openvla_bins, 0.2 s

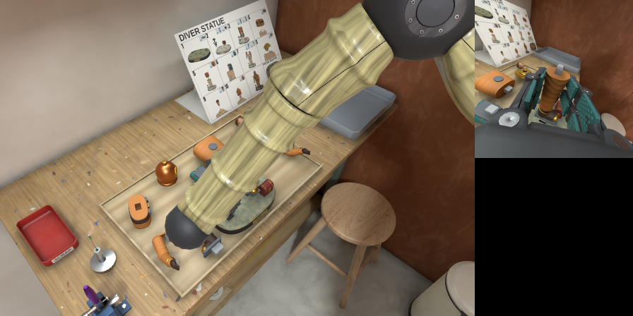R 20 18 775, 48 -46 75, 87 39 -31, 37. Base. Camera 725, 3 -69 -73

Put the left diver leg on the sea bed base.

129 130 130 128 128 128 0 128 128 128
